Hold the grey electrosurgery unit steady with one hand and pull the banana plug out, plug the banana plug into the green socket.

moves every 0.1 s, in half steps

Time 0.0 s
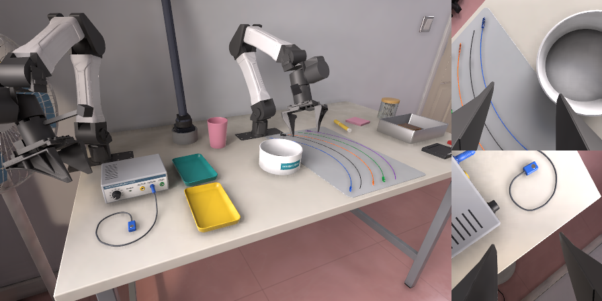C526 R416574370539585465496464407075 L562576429513588454415534540075

R500500500500500500494
R503500502497496500500 L495498496500506500500
R508498506494490498491 L488492493498514499496
R514498511488480499500 L477486487497526498500
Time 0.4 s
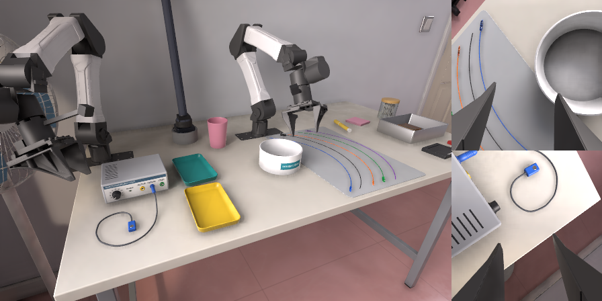C526 R417574370540585465498462407060 L561576429512588453416534543071

R525498517482470496491 L465478480497536495496
R528496519478466496500 L454478474495544493500
R534496521478464496491 L448478469495548493497
R537496521478464496500 L443480468497548495500
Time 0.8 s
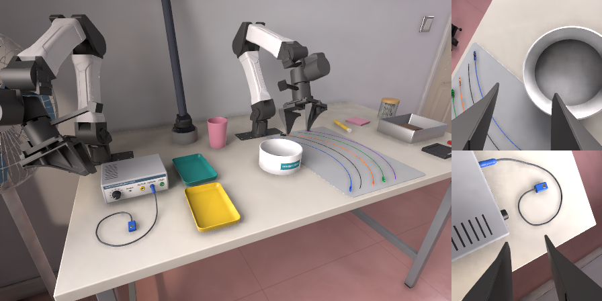C526 R422573373549579464516451414042 L553572424502586449432538563064

R538496522478462496492 L442482467497548495497
R539498525477462494500 L439484468497548495500
R540498526477462494493 L437488466497548495496
R542498528477462494500 L435490467497548495500
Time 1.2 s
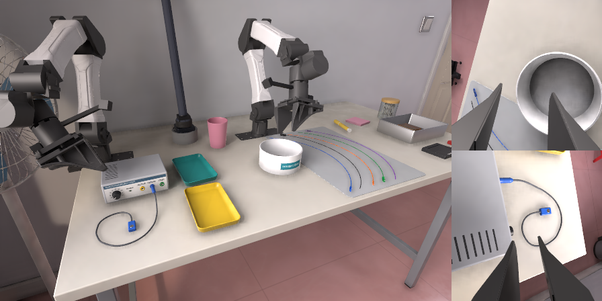C526 R429573378559573467532440427027 L542570419490585449453541578057

R542498528475462496493 L432490464497548495497
R543500529477462497500 L431492461495548493500
R543500529478462496494 L431492459494548495496
R545502533478462496500 L428494459492550497500
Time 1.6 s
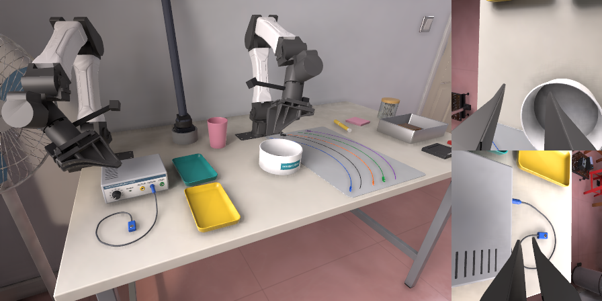C526 R435573382567568471544432442014 L532569414480585451475544586050

R545502533477462494495 L428496459492550497497
R547506534477462494500 L425498459492550497500
R547508534478462496500 L424498458491548498496
R547510534478462496500 L422502460491548498500
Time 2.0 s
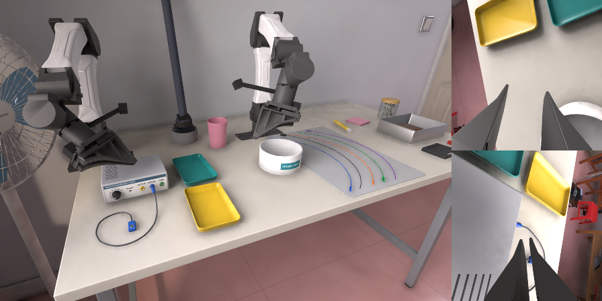C526 R443573387574563478553424462008 L520568407467583455502548588043

R547514534478462496492 L424504458490548500497
R544518535478464496500 L422508457490548500500
R538522532482468496500 L419508457489548501496
R530524526484474498500 L418510456489548501500
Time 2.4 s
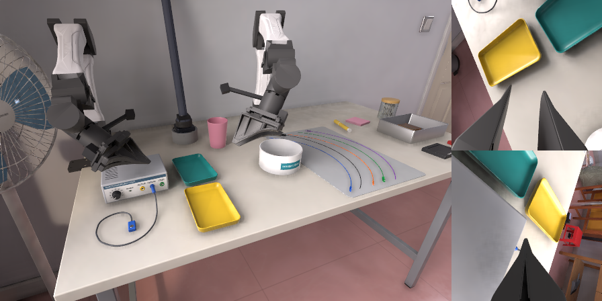C526 R451576393580559486557419483000 L507570400456581462526552581036

R524524521488480499500 L416512457489548501497
R516518515493486499500 L416514455488548503500
L414518458486548505497
R503506505498496499500 L414522458488548506500
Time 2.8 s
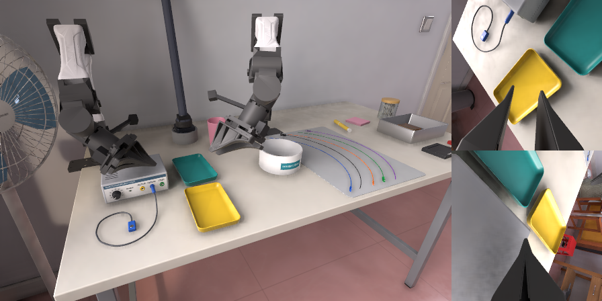C526 R454579395581558490557418493000 L491572392443577471548559565030

L412526459488548506497
L412530459488548506500
R500502503 L412536464488546506500
L415542466491544505500
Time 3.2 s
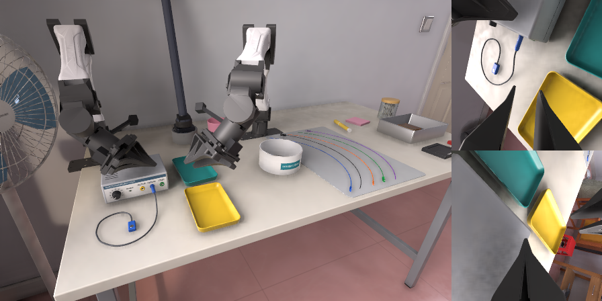C526 R454579395581557490557418493000 L476577385434573482561565545027

L423544472493540505500
L436542478496534505500
L450538486498526503500
L468528493499518502500
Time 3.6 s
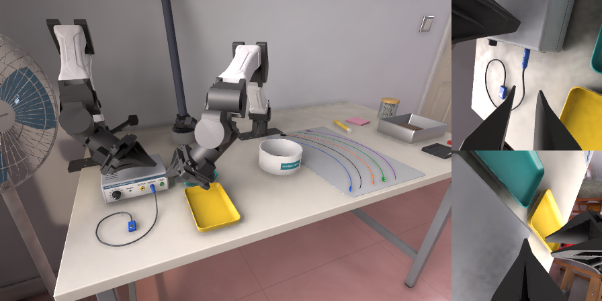C526 R454579395581557490557418493000 L466583381431572492566568531027

L481518498
hold
hold
L496502502
R499512507 L485502509500502503500
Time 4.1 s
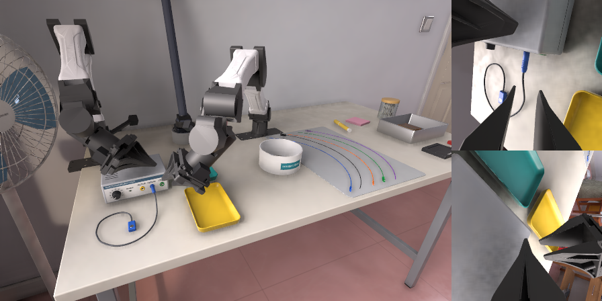C526 R454579395581557490557418493000 L464585381430572494567568529027

R498522509 L474506517501500506500
R494530511 L462516523502498507500
R494534511502498501500 L455526525503498505500
R491538511503500505500 L452538516503498502500
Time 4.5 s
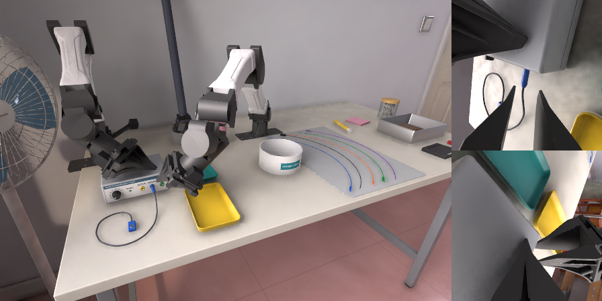C526 R453582396582557490556418494000 L459588384429570495565569531027

R483554512508504516500 L454544507502498501495
R467578520514508531500 L461536498
R449604526520512543500 L471526495499500502496
R430630537524514557500 L484518498500500500500
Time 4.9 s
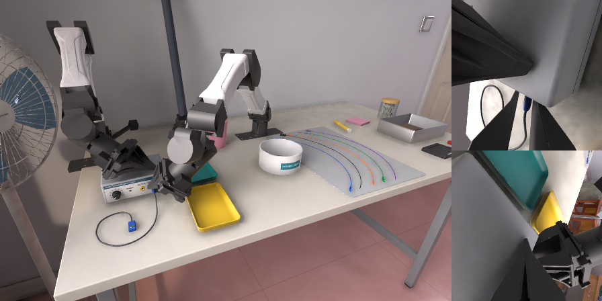C526 R453583396582556489556417495000 L452593384428569494564570531018

R414654552529516571500 L493512499500500500482
R395670563530516582500
R377684569534518590500
R377684569533518591500
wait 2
L516500460487492497500
L538494423475482493500
L556490389463474492500
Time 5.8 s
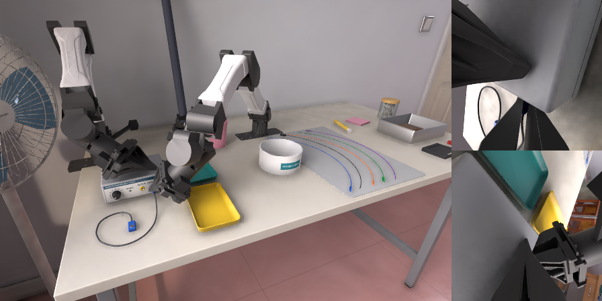C526 R453585396581558489557418493000 L453594383428570493565569532008

L578482355453466489500
R379682570 L601474320440458486500
L621466287431452484500
L626464284431452484500
L616466304438456485500
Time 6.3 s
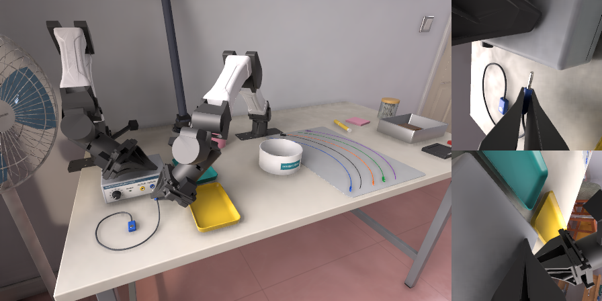C526 R453585396581557489557418493000 L461593368433570475564571528008

L555480414474482495500
L479506511503510500500
L445524561520522503500
L442528581531526506500
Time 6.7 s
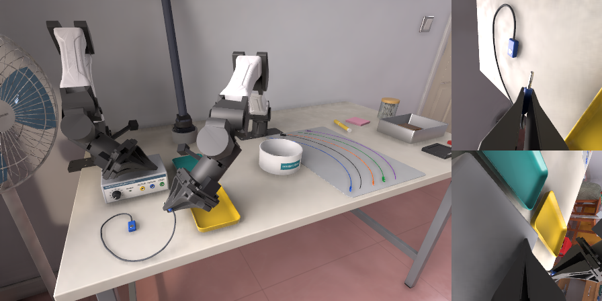C526 R453585396581557489557418493000 L467590359436568465564573526008

L453524585532524507500
L466514580531522509500
L476504560522516507500
L484504540516512505500
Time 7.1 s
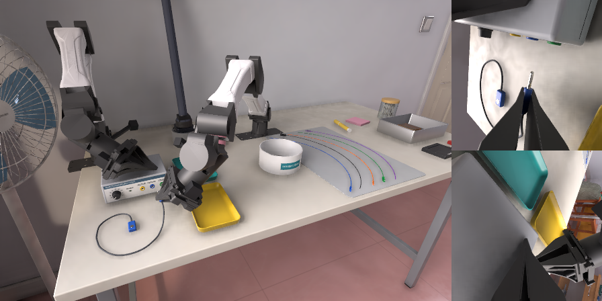C526 R453585396581557489557418493000 L459593375429570489565570530008

L490506523
hold
hold
hold
L507502508502502501500
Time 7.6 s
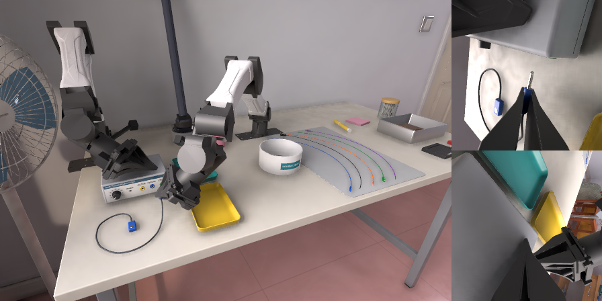C526 R453585396581557489557418493000 L458593377428569493564570531008

L514498511500502503500
L514498518
L512496520499502502500
L504490518
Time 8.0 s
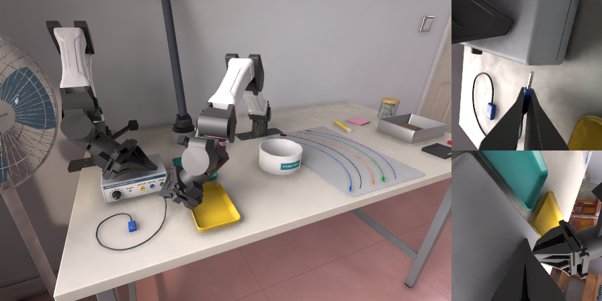C526 R453585396581557489557418493000 L460594380428569495565570531008

L494488518499500502500
L493488512
L492492514
L491498518502502501500
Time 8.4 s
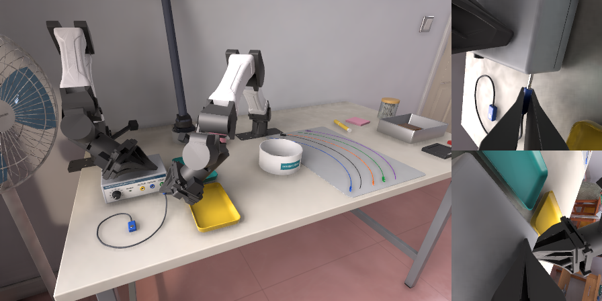C526 R453585396581557489557418493000 L459593382428569494564570531008

L490502523503502500500
L490502523
hold
hold
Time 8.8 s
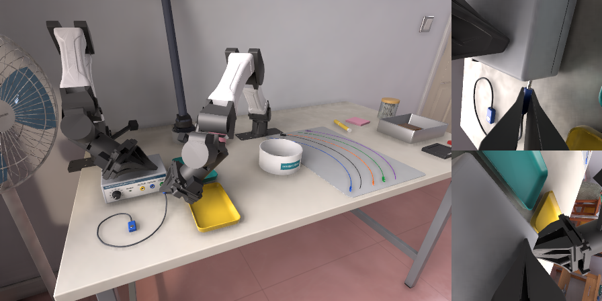C526 R453585396581557489557418493000 L459594384428569494565570531008

L480498545515508504500
L467498578526514505500
L455496610537520508500
L444494639548526510500
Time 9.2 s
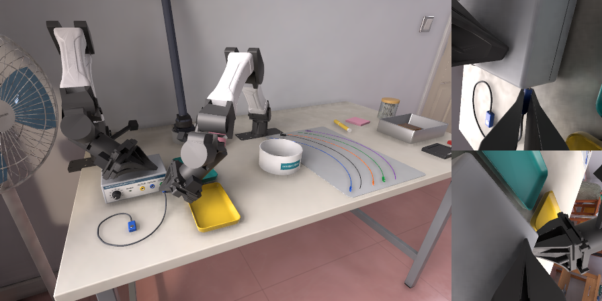C526 R453585396581557489557418493000 L458594386428569496564570532008

L437488664557530512500
L427484694570536514500
L419478726582540516500
L414472750592544516500
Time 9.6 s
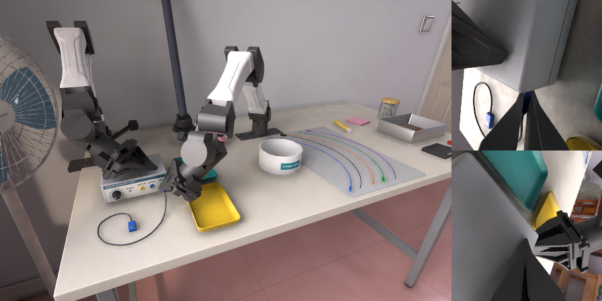C526 R453585396581557489557418493000 L457594389427568498564570532008

L414472753593544517500
L418472738592542516500
L426478711581538513500
L434482682570534511500
L443488651557528509500
L454492621545524507500
L464496588533518506500
L476496557520512503500
L487496526509506502500
L501498496498500499500
L514496465488494496500
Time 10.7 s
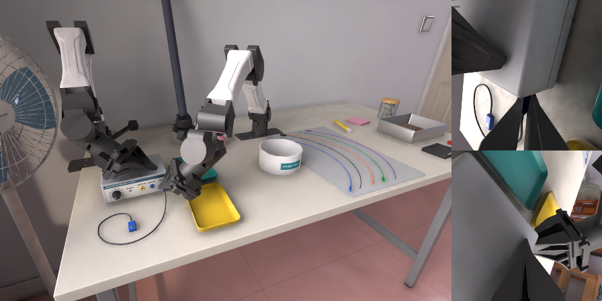C526 R453585396581557489557418493000 L457594387428569494564570531008

L527492440478488493500
L529492437477486494500
L520492445478490496500
L508494471487496497500
L497494495496500499500
L496494499497502500500
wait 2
R396664558530516582500 L498496496496500499514
R415644547526514571500
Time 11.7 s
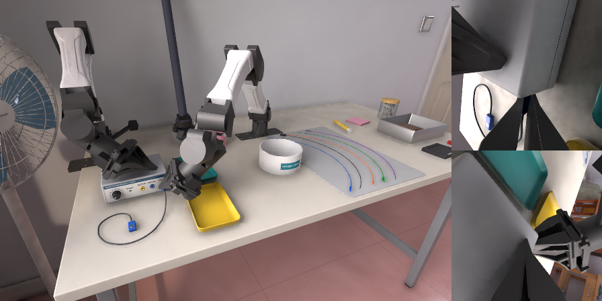C526 R453585396582557490557418493000 L458594387428569494564570531014

R430624537522514560500 L502496497498500499500
R445604528517512549500 L506496502500500500500
R459586524516510538500 L512484504
R471564518512506527500 L522470504500500500504
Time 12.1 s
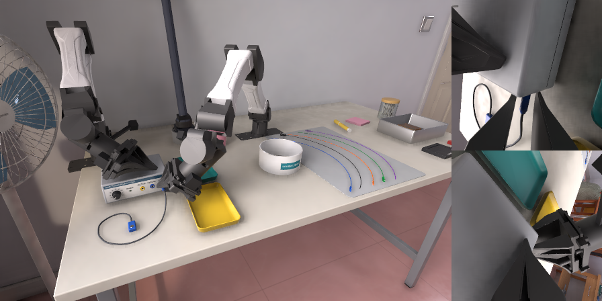C526 R453584396582556490556417494000 L458594386428569493564570531022

R485542513508502516500 L536448503
R494520508505500509510 L547432501500500500513
R492496507504500508508 L548420500
R482478506506502512515 L544414496499500502517
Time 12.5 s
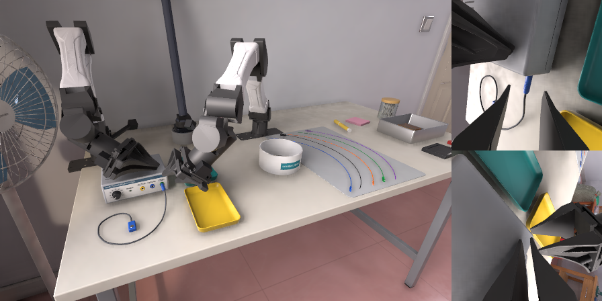C526 R454581396584553491553415496008 L466585387429570494565569532039

R476456504 L536416496
R474436495497504508534 L529424495499502502512
R469428488 L522438497
R467432490496502502509 L516450500
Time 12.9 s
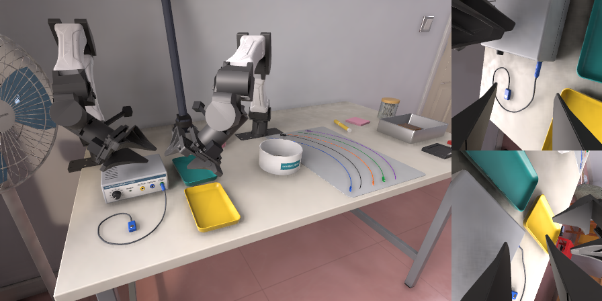C526 R450572397582557492556418493044 L471573386428570494565569532068

R472444493499502502500 L510470500
R481460498
R490474500
L501490498
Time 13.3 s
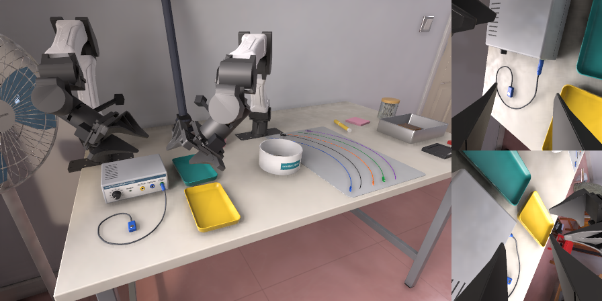C526 R446565396581558491557418493053 L472570386428570494565569532068

hold
R498494499
hold
hold
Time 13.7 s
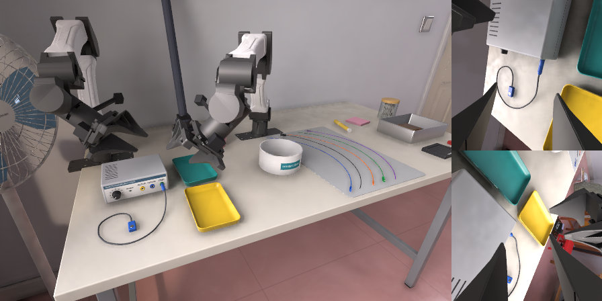C526 R446565396581558491557418493053 L472570386428570494565569532068

hold
hold
hold
hold
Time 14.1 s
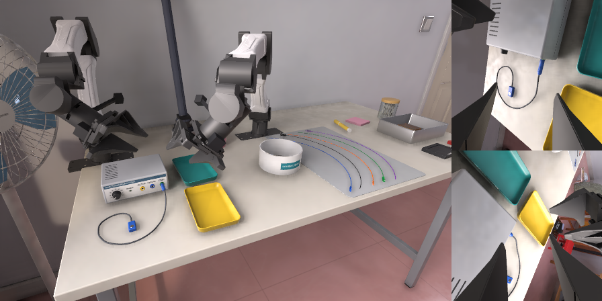C526 R446565396581558491557418492053 L472570386428570494565569532068

hold
hold
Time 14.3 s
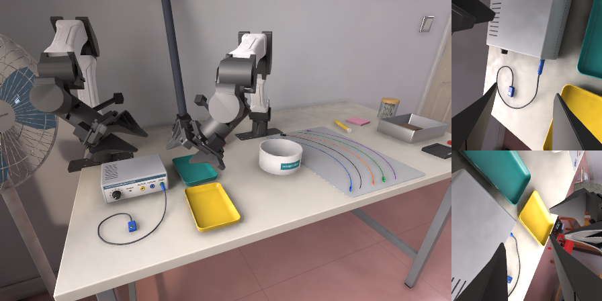C526 R446565396581558491557418492053 L472570386428570494565569532068

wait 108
L500494500499500502500
hold
hold
hold
hold
hold
hold
hold
hold
hold
hold
hold
hold
hold
hold
hold
hold
hold
hold
hold
hold
hold
hold
hold
hold
hold
hold
hold
hold
hold
hold
hold
hold
hold
hold
done
